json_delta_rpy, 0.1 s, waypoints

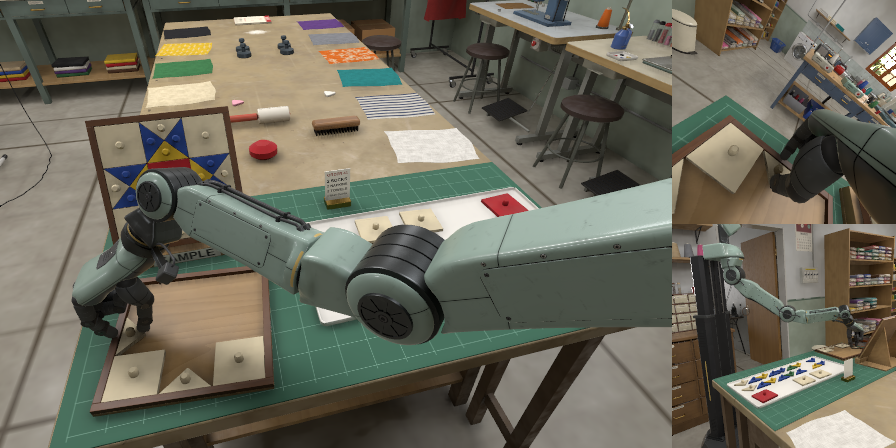R 778 271 34, 0 0 -100, 55 84 0, 14, tips 19 34 149, 20 82 150, 8 52 84, -13 49 76. Base. Camera 245 339 583, 53 -57 -63, -73 -69 0

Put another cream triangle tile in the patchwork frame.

{"arm": {"position": {"x": -0.1, "y": -1.1, "z": 12.6}, "rotation": {"roll": -0.1, "pitch": 0.1, "yaw": 0.0}, "grip": 0.13, "thumb": {"thumb_x": 0.2, "thumb_y": -0.3, "thumb_z": 0.0}, "index": {"index_x": 0.0, "index_y": -0.2, "index_z": 0.0}, "middle": {"middle_x": -0.5, "middle_y": -0.5, "middle_z": 1.9}, "ring": {"ring_x": 0.0, "ring_y": -0.2, "ring_z": 2.2}}, "base": {"forward": 0.3, "left": 0.0, "turn_left": 0.0}}
